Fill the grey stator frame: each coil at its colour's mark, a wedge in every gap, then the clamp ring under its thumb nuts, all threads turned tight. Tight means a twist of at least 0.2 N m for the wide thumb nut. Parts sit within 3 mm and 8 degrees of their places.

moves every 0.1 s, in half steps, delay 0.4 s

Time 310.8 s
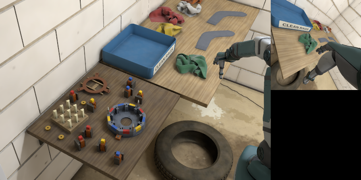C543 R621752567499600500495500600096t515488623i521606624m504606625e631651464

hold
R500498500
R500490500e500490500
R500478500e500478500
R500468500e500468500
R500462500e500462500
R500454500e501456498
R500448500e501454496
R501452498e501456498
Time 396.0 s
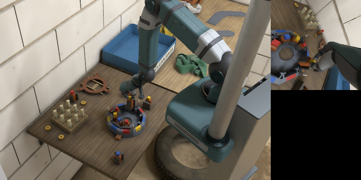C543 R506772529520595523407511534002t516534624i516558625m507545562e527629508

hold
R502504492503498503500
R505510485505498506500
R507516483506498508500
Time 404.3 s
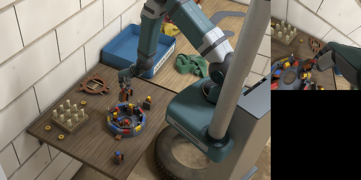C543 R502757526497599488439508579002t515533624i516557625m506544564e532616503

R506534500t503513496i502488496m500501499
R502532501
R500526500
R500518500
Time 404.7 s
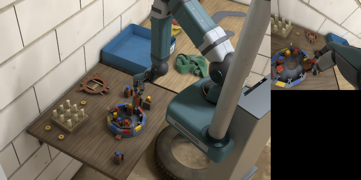C543 R516759522494599485450510586002t515533624i516557625m506544564e536616508

R500512500
hold
R500500500
hold
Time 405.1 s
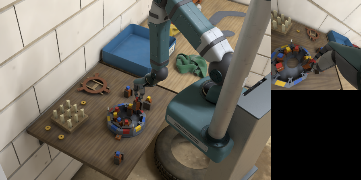C543 R516766522494599484450511586003t516533624i516557626m506545563e534623511

hold
hold
R498504499
R496510499
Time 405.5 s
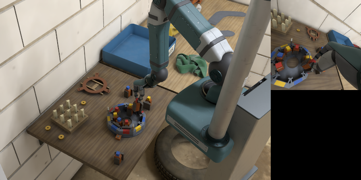C543 R516767522494599484450511586003t516533624i516557626m506545563e534625511

R496510499
R498508499
R500504500
hold
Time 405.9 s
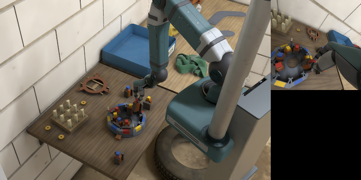C543 R516768522494599484450511586003t516533624i516557626m506545563e533625511

hold
hold
hold
hold
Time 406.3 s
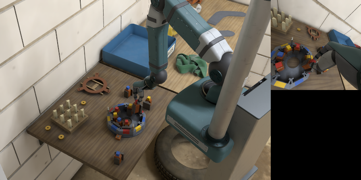C543 R516770522494599484450511586003t516533624i516557626m506545563e532628512

hold
hold
R500500500
R502502499
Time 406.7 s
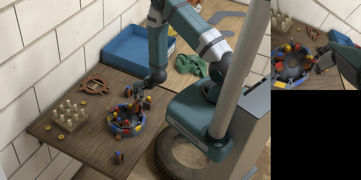C543 R516770522494599484450511586003t516533624i516557626m506545563e533628512

R502502499
R502502501
hold
R504502501
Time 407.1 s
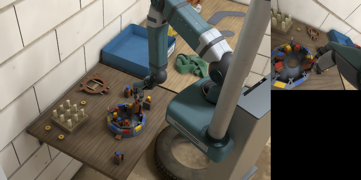C543 R516770522494599484450511586003t516533624i516557626m506545563e532628512

R504502501
R503502503
R503500505500502500500
R503502505
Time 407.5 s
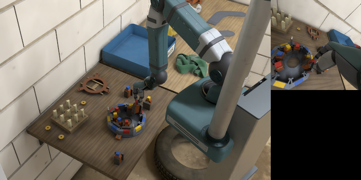C543 R516771522494599484450511586003t516533624i516557626m506545563e532629513

R501502502
R500504500502500501500
R497506495503500503500
R497504495
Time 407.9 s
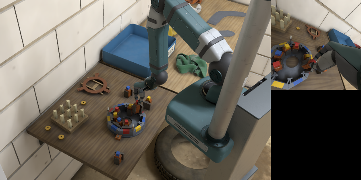C543 R517772523494599484451511586003t516533624i516557626m506545563e533629513

R499502496
R501502496500498500500
hold
R502502499500500500500
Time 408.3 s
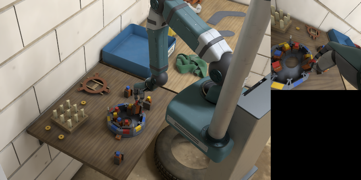C543 R516773523493599486451509586002t516534624i516558626m506545563e532631514

R499502498
R496504493503498503500
R495510488505496504500
R497518491505498506500
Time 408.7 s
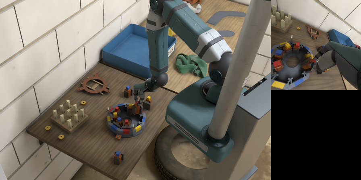C543 R517774522493599486450509586003t516534624i516558626m506545563e532632514

R498522493507498506500
R499524496507498506500t501513496
R499526496505500506500t500507498i501493498
R499522496503500503500t500501500i500499500
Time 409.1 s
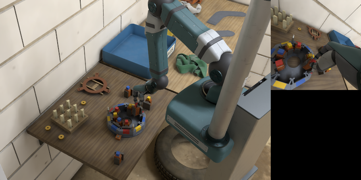C543 R516775521491599488448506585003t516534624i516558626m506545563e531634514

R499512498503500503500t500498500i500502500
Rt500496500i499504500
R501502498500500500500t500494500i499508500m500500502
Rt500494500i499507500m500498504
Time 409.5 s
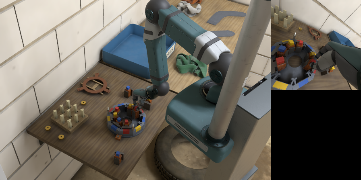C543 R516781520487599492448500585003t516534624i516558626m506545563e529642515

Rt500498500m500498508
R502498501m500499504
R501486502t499500500i500501500m500500502
R503466503502498499500t500499500m500500502
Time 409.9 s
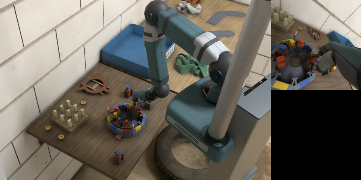C543 R515782520487599493448499585011t515528624i515563626m506545564e528645515

R515442519514484489500
R534424540530466476500
R554454562545448461500m500500502
R565510574555438450500m500500502
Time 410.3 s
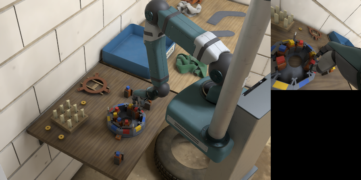C543 R516780520487599493448499585013t515527624i515567626m507544569e528643515

R559544568550444452500m500500502
R543546551536460463500m500500502
R527530529521478477500
R513514512509490490500
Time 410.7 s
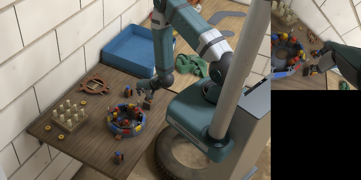C543 R524770531506598517425493566014t515526624i515567626m507543571e535631516

hold
R500500500
hold
hold
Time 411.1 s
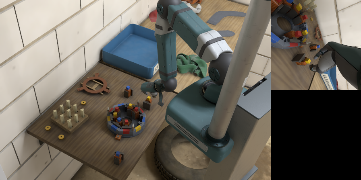C543 R533777541520588542410500544014t515526624i515567626m507543574e540642524

R494506505498502501500
R489512509
R490522505498502501500
R496528501
R500526500
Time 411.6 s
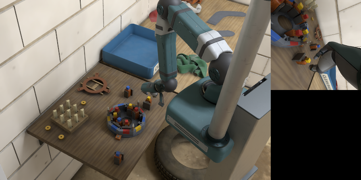C543 R533777541520588542410500543014t515526624i515567626m507543574e540642524

R500518500
hold
hold
R500500500
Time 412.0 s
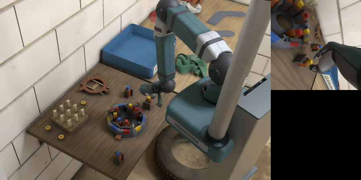C543 R531782542520589540410500544014t515526624i515567626m507543574e540646524

Rt500505500i501493499
hold
hold
Rt500504500i500496500
Rt500504500i500497500
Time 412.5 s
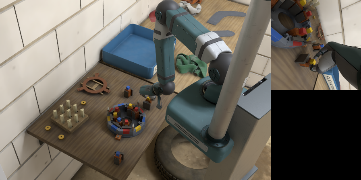C543 R531784542520589541410500544014t515526624i515567626m507543574e539649525

Rt500504500i500496500
Rt499500500i500499500
Rt500505498i501495498
Rt501510497i502491497m500500497
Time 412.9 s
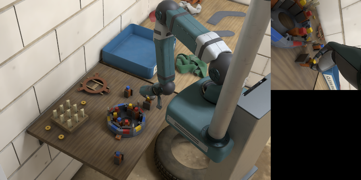C543 R531784542520589541410500545005t515531624i516560625m507543574e539649525

Rt501513496i502488496
Rm500500497
Ri502488496m500500497
Rt501512496m500500497
Rm500500497
Rm500500497
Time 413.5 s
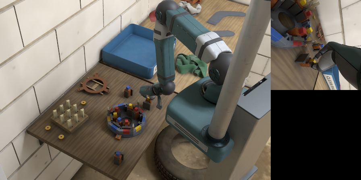C543 R531784542520589541410500545002t515534624i516558625m507543571e539649525

R504494487507492496500
R514486467521478492500m500500497
R521486452531470488500
R524494447535468488500
R519500458530476490500m500501498
R511504478
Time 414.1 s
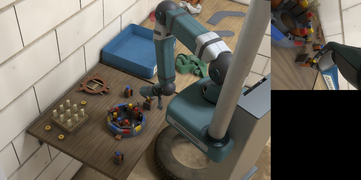C543 R532783540520587545409500541001t516534624i517558625m507543566e539649524

R504508495
R500510500500500500500
R501508504500502500500
R504506516500504500500
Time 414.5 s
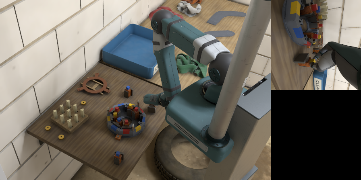C543 R536782532515574566403500522002t516534624i517558625m507544564e536659523

R505508518t501506498i501494498
Rt501500500i500501500
Rt501498500i500503500
R500500500500500500500t501497500i500505500
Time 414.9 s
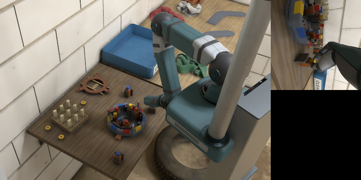C543 R536784532515573566403500523002t515534624i517558625m507544563e536661523

Rt500492500i499509500m500500502
Rt500492500m500497504
Rt500495500m500500506
Rm500500506
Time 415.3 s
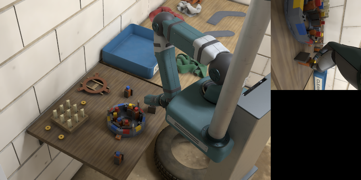C543 R537785534517573566403500524005t515532624i517560625m507544563e537662524

Rm499501506
Rm499500505
Rm500500502
Rm500500502
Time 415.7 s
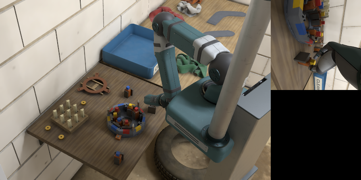C543 R537784534517573566403500524016t515524624i516568625m507543568e537662524

hold
R500486500496506505500t500502500i500498500
R500462500490514514500t500506499i500494499m500500499
R502454501481528530500t500502500i500498500m500501500
R505470504470546545500t500506499i500494499m500500499
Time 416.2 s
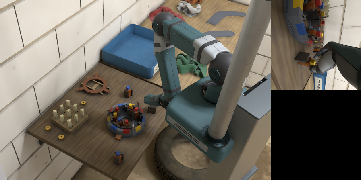C543 R537784534517573566403500524016t515524624i516568625m506543573e537662524

R509486505462558557500t499498501i499502501m500500501
R509494505460564563500
R510498503462566564500t500497501
R512500502464566564500i500502500
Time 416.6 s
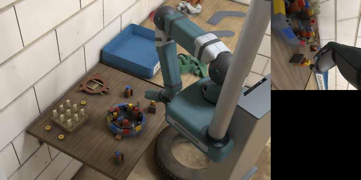C543 R537778534514582556409489539011t516528624i516565625m506543573e538655525

R513500500463566566500
R513502498463566566500
R513502498466564565500
R513504498468562564500
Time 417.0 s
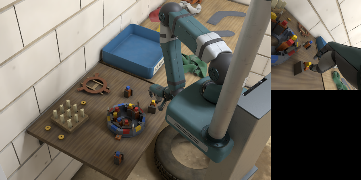C543 R538777534492596528447472580013t515527625i515567626m506543574e543652527

R511504497472552556500
R507504496482538540500
R505502497491522524500
hold
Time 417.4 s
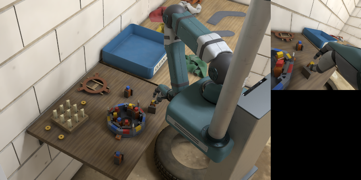C543 R539777532456589515501484599014t515526625i515567626m506543574e548656530

hold
hold
hold
hold
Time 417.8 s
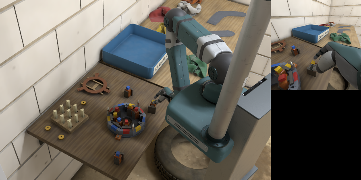C543 R539778532438577518527500596014t515526625i515567626m506543574e550661531

R496506513498498493500
R494512525497494491500
R496522520496496493500
R498528508
R499526502
R502518501
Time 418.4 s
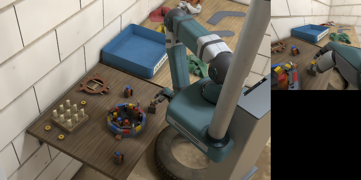C543 R539778533440578517527500596014t515526625i515567626m506543574e550660531

hold
hold
R500500500t500506500i500494500
hold
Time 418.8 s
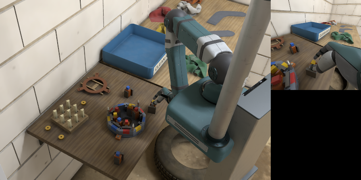C543 R539783535442580515525500597014t515526625i515567626m506543574e550662531

Rt500506500i500494500
Rt500505500i501493500
Rt500500499i501494500
Rt500502499i501497499
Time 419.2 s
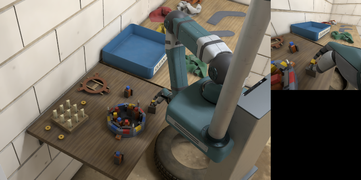C543 R539784535442580515525500597013t515527625i515567626m506543574e550663531

Rt500507498i500494498m500500499
Rt501513497i501490496m500500497
Rt501516495i502487495
Rm500500497
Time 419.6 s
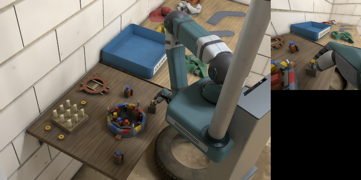C543 R539784535442580515525500597005t515532625i516560626m506543574e550663531

Ri502487495m500500497
Rt501514496m500500497
Ri502486495m500500497
R500498500
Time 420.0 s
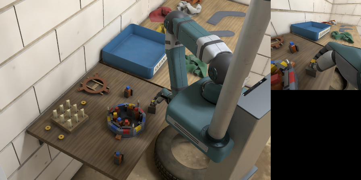C543 R539784535442580515525500597003t515533624i516559626m506543572e550663531

R501486498501498498500m500500497
R497468495501496498500
R486442485498488491500
R473418471497476482500t503514496m500500497
R459408456498460472500
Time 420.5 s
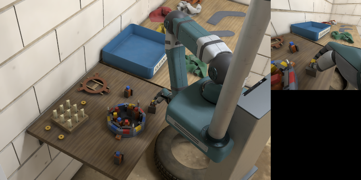C543 R539784535442580515525500597003t515533624i516559625m506544568e550663531

R449414447498448466500
R445436441501440463500m500501498
R441458438505434462500
R440478436511430464500
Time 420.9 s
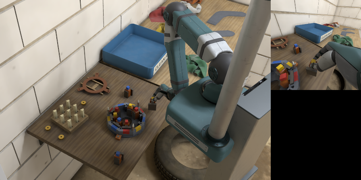C543 R536774532447584509516500599003t514533624i516559625m507544566e547650529

R439490433514426467500
R439498431520422468500
R443498433523422472500
R451500439521432479500
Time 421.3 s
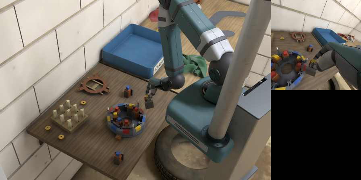C543 R527761520471595493475499597004t515533625i516559625m507545563e539627516

R463500451517450486500
R477504472502484499500
R491506489489514507500
R500510500481532513500
